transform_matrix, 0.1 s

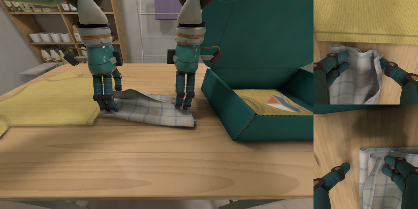R 461 -72 19, 1 -1 -100, -100 4 -1, 62, tips 0 -39 146, 12 43 147, -12 39 146. L 449 126 19, 1 0 -100, 100 0 1, 55, tips 0 33 144, 12 -39 146, -12 -39 147. Base. Head 0 40. Camera 192 0 210, 77 0 -64, 0 -100 0
right matrix: -0.038 -0.999 0.012 0.461 -0.999 0.038 -0.008 -0.072 0.007 -0.012 -1.000 0.019; gripper: 0.062; thumb: 0.000 -0.039 0.146; index: 0.012 0.043 0.147; middle: -0.012 0.039 0.146
left matrix: 0.005 1.000 0.009 0.449 1.000 -0.005 0.004 0.126 0.005 0.009 -1.000 0.019; gripper: 0.055; thumb: 0.000 0.033 0.144; index: 0.012 -0.039 0.146; middle: -0.012 -0.039 0.147
base: 0.000 0.000 0.000
head: 0.000 0.698

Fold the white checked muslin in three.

right matrix: -0.039 -0.999 0.021 0.466 -0.999 0.038 -0.008 -0.072 0.007 -0.021 -1.000 0.017; gripper: 0.055; index: 0.012 0.033 0.147; middle: -0.012 0.034 0.146
left matrix: 0.004 1.000 0.018 0.455 1.000 -0.005 0.004 0.127 0.005 0.018 -1.000 0.016; gripper: 0.036; thumb: 0.000 0.024 0.143; index: 0.012 -0.029 0.145; middle: -0.012 -0.030 0.145
